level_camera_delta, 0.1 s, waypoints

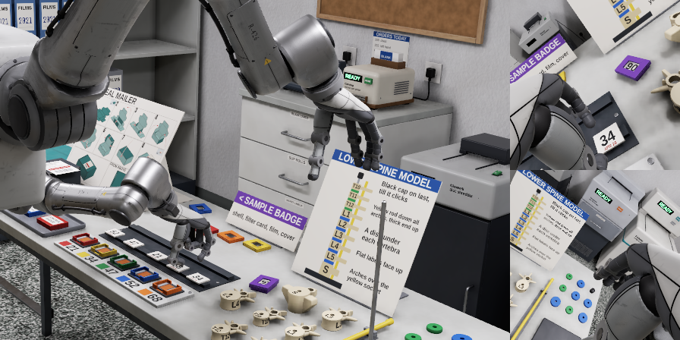R 154 382 1308, 0 100 0, 77 0 64, 104, tips 9 -10 133, 25 112 135, 7 113 135, -11 113 131. L -105 725 1680, 1 100 -1, -74 0 -68, 21, tips 15 -24 122, 18 -77 124, 7 -47 80, -11 -43 71. Base. Camera 782, 1 29 96, 100 -5 0

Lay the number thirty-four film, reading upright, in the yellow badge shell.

R500500500500500500500 L515509512500500501499t500501501i500500500m500500501r500499499 B500500500
